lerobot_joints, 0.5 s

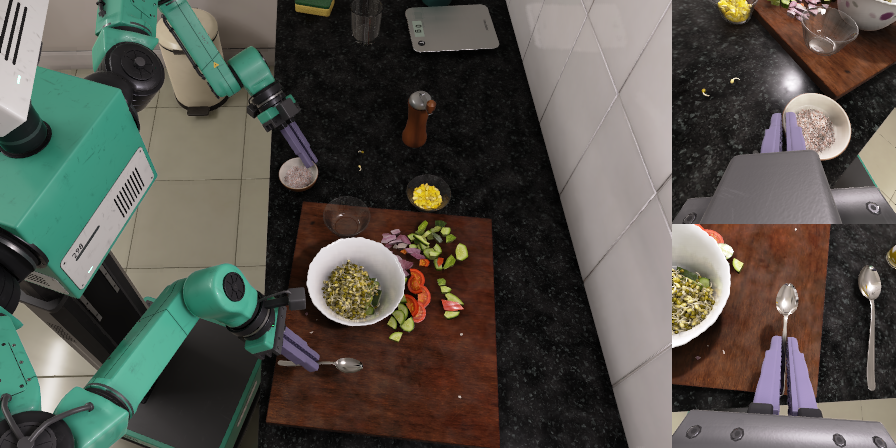R joints 98 43 -118 132 43 -71 -96, 472 -63 104, 56 4 -83, 28 -95 15, 6. L joints 52 123 -118 128 35 21 32, 304 371 33, 69 -36 -63, -30 -93 19, 4. Torso joints 840. Camera 612 -341 1021, -17 50 -85, 94 33 0
{"right_j1.pos": 97.7, "right_j2.pos": 42.5, "right_j3.pos": -117.7, "right_j4.pos": 132.0, "right_j5.pos": 42.6, "right_j6.pos": -71.3, "right_j7.pos": -96.1, "right_grip.pos": 7, "left_j1.pos": 52.4, "left_j2.pos": 123.2, "left_j3.pos": -117.8, "left_j4.pos": 128.4, "left_j5.pos": 35.3, "left_j6.pos": 20.8, "left_j7.pos": 31.9, "left_grip.pos": 5, "t1.pos": 840.5}

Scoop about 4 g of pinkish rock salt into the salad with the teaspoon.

{"right_j1.pos": 108.6, "right_j2.pos": 36.9, "right_j3.pos": -99.0, "right_j4.pos": 131.0, "right_j5.pos": 78.2, "right_j6.pos": -73.8, "right_j7.pos": -106.3, "right_grip.pos": 0, "left_j1.pos": 52.8, "left_j2.pos": 123.1, "left_j3.pos": -118.2, "left_j4.pos": 128.3, "left_j5.pos": 35.5, "left_j6.pos": 20.6, "left_j7.pos": 31.5, "left_grip.pos": 1, "t1.pos": 841.9}
